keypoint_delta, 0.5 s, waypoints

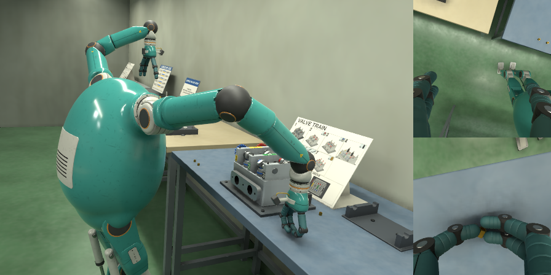R 304 531 977, 0 100 0, -28 0 96, 2, tips 0 -11 129, 12 6 130, -12 9 130. L -288 145 1839, 0 100 0, 61 0 -79, 126, tips 0 75 145, 12 -74 147, -12 -74 147. Base. Camera 1400, 2 24 97, 100 -7 0

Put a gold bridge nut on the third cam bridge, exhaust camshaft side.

R505480496515499552529491544t500502499i500499500m500498499 L500500500 B500500500
